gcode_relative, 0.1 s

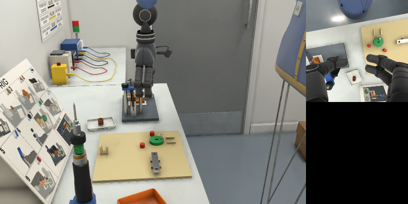R 643 -29 139, -1 0 -100, 16 99 0, 45, tips 0 -34 158, 15 33 160, -15 33 160. Camera 622 989 520, 0 -93 -38, -100 0 -1

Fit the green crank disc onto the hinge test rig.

G91 G1 X-6.5 Y23.0 Z-12.4 A0.0 B-0.1 C0.2 S44.9
